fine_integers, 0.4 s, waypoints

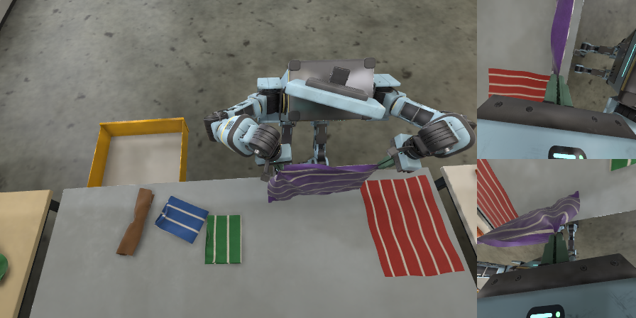R 475 -232 1164, -5 29 -95, -2 -96 -29, 2. L 474 119 1162, -6 -27 -96, -100 0 6, 3. Base. Camera 863 -330 2000, -45 -5 -89, -1 100 -5
47522,-23175,116396,-28440,200,773,231,47359,11857,116232,20575,-20409,2220,268,0,0,0

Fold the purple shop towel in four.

47521,-23191,116407,-28440,193,767,0,47356,11876,116242,20570,-20414,2217,469,-3,-3,-1
